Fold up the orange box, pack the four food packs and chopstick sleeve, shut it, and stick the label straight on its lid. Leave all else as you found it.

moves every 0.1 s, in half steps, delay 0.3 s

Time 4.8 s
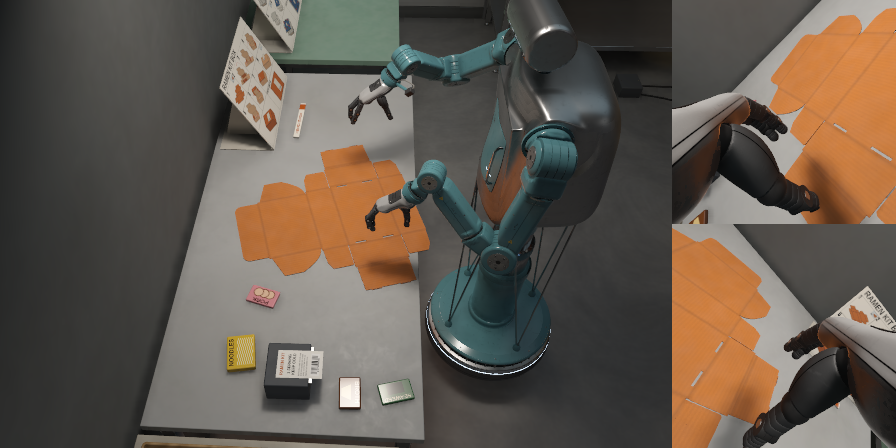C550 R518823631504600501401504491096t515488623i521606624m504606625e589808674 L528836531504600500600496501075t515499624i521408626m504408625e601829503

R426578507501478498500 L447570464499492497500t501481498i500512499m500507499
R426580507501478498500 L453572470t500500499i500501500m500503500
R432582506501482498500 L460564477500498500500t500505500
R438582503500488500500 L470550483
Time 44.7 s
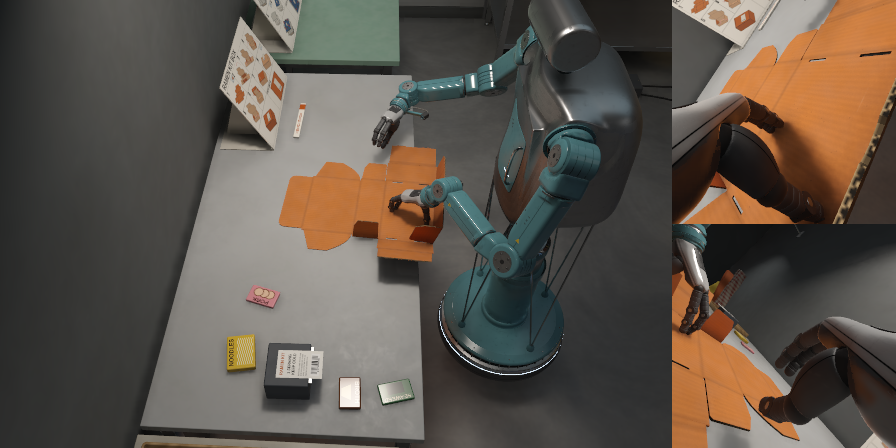C550 R529853637461570440462428441039t515520624i521574625m504574625e620818673 L550870571498600500581501442096t516509623i521395624m504390625e606825493

Lm500528502
hold
Lm500528502
Lm500529502
Lt499497500
Lm500529502
Lm500530502
hold
hold
Lm500529502
hold
Lm500529502
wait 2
Lm500527502
hold
Lt500499501m500526502
Lm500525502
hold
Lm500524502
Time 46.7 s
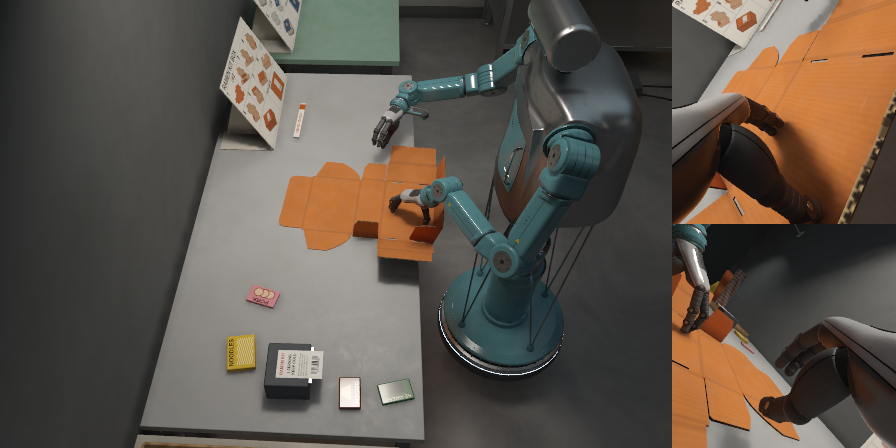C550 R529853637461570440462428441039t515520624i521574625m504574625e620818673 L550869571497600500582502442096t515508623i521395624m504396626e606825493

Lt501500500m500523502
hold
Lm500522502
hold
Lm499521502
hold
Lm499520502
Lm500520502
Lm500519502
hold
R497502501 Lt501500500m500518502
R492524497 L514536485492498495500e503502495
R487552494 L514534485495498508500m500518502
R485558483 L517532485495498518500m500514502
R485546471 L517532485499500523500t502500500m500509501
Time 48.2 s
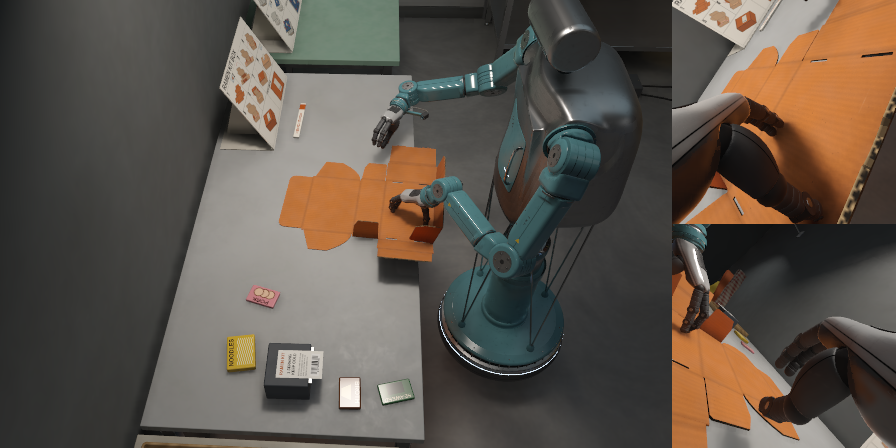C550 R529853637461570440462428441039t515520624i521574625m504574625e620818673 L550869571498600500581502442096t515507623i521395624m504396626e606825493

R487526461 L514532485501500527500m500505501
R491510456 L513534487501500527500m500503500
R492498464 L508536488499500509500m500501500
R495492475 L500538488495498485500m500499500
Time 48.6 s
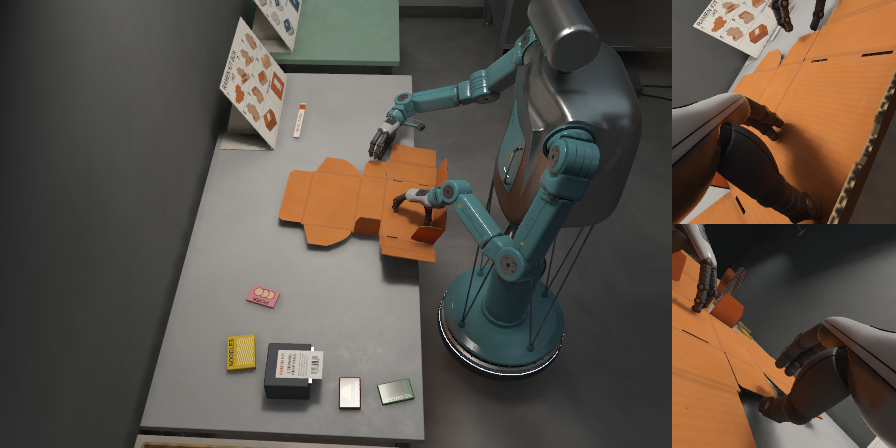C550 R526864633461569439463428442039t515520624i521574625m504574625e614820667 L551868571482598501580516442093t516507623i521395624m504404627e610826491

R493488486 L496538488494498472500m501499500
R495486490 L498540489495498468500m501497500
R491476480 L499540490493500467500t503502500m501496500
R488466466500498500500 L500540488493500467500m501494500
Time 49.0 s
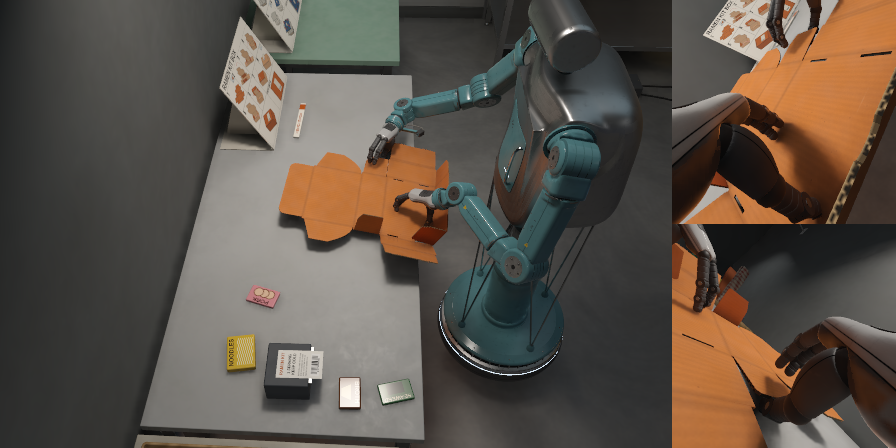C550 R525863626461570440462428441040t515519624i521574625m504574625e614821664 L551869571480598500580516443092t515506623i521395624m503402626e614827491

R486462448501490498500 L505538489495500478500m501493500
R487464435505482496500 Lt500504500m501492502
R486480426509478494500 L505536492495500490500t498505500m501492503
R486500422510476495500t500502500e446484480 Lm501492503
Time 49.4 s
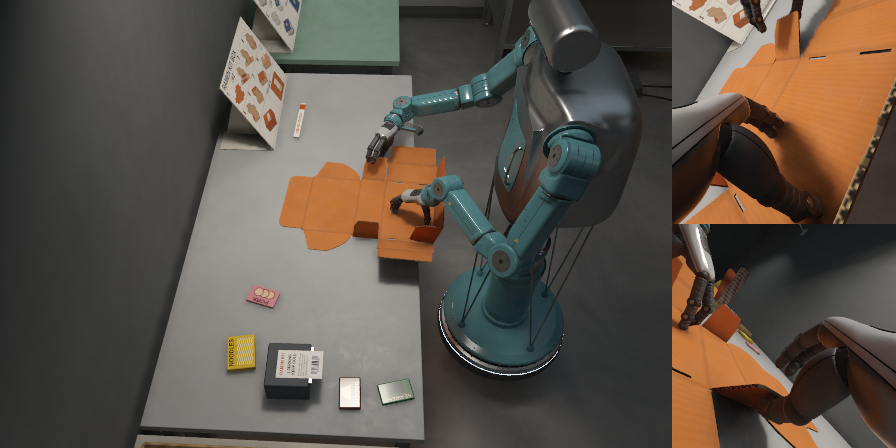C550 R523858621462570440463428441041t515518624i521574625m504574625e615821665 L550869570499600498582499443094t517507623i521395624m504400624e605825493

R487520425510474495500 Lt498503499m501490502
R489538433512476496500t501503500 L505536492m501488502
R490550449510482495500 Lm501487501
R491552466509488497500 Lm501486501
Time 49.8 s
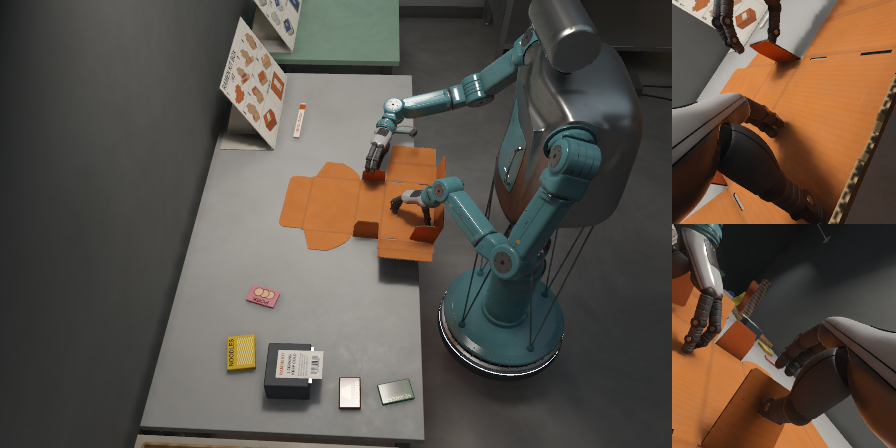C550 R522855606474575439471434431041t515518624i521574625m504574625e607819662 L551869570498600499582501443096t516512623i521395624m504400625e606825493

R494536484 Lm500485500
R495516497 Lm500485500
R497512501501500498500t500497501 Lm500484500
Lt500499501m500484500
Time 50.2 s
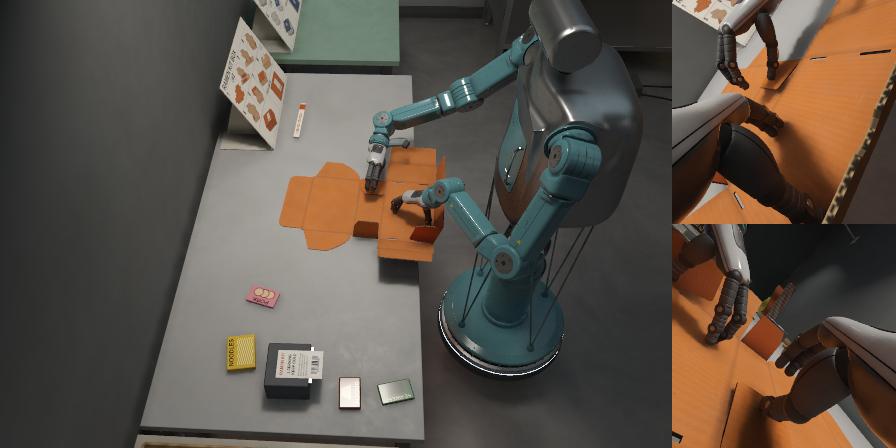C550 R521863596483579442479439424037t516522624i521574625m504574625e596816653 L551869570497600500582502443096t515513622i521395624m505398625e606825492

Rt500494501 Lm500483499
R497508501t499493501
R500490514t499492501 Lm500482498
R503464533497500501500 Lm500481498
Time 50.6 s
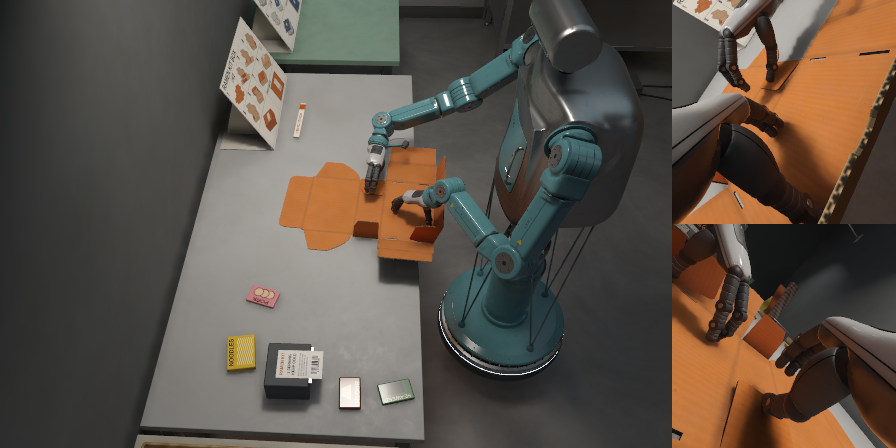C550 R521864596484580442479440423035t516524624i521574625m504574625e595815652 L551869570497600500582502443096t515513623i521395624m504398626e607825492

R503450554500500500500t500494501 Lm500487498
R505456570504500498500t500497500 Lm500495499
R506476575509502497500t500501500 Li501500500m500500501
R506494571513500494500t500503499 Lm500504502
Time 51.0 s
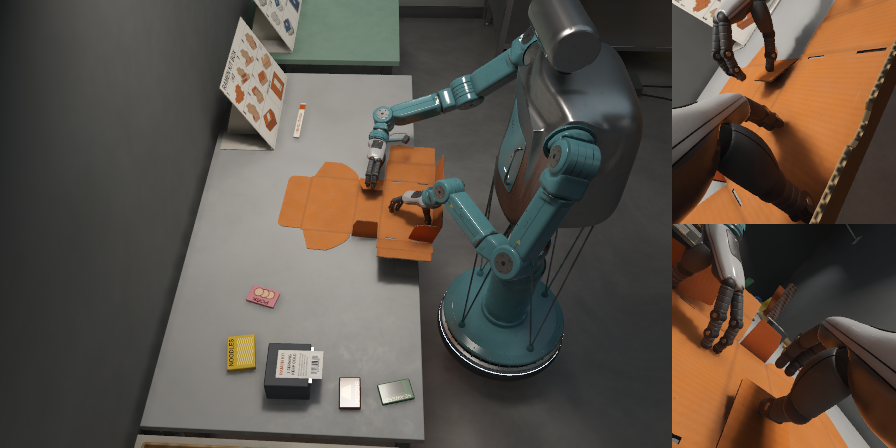C550 R521859600483580442479440423042t515517625i521574625m504574625e597816655 L551870570498600500582501443096t515513623i521395624m504382624e607825492

R505504548510500495500t500503499 Lt501499501m500507503
Lm500509503
Rt500501500 Lm500512503
Lt501498501m500515504
